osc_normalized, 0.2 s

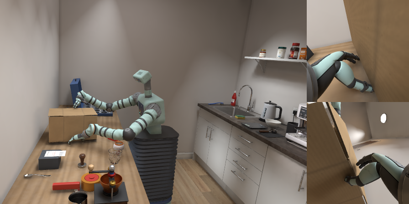R 675 -160 208, 45 50 -73, -7 84 53, 47, tips 23 15 105, 18 74 105, 3 74 105. L 652 132 15, 12 -55 -82, -98 -19 -2, 80, tips 16 6 103, 26 -84 105, 5 -89 105. Base. Camera 644 1804 733, -32 -92 -21, -95 31 9

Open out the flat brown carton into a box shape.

[-0.010, 0.073, 0.015, 0.000, 0.000, 0.000, -0.35, -0.003, -0.037, -0.003, 0.000, 0.000, 0.000, 0.000, 0.000, 0.000, 0.014, -0.121, 0.004, -0.220, -0.042, -0.009, -1.00, -0.019, 0.028, 0.004, 0.004, -0.005, 0.001, 0.000, 0.000, 0.000, 0.000, 0.000, 0.000]
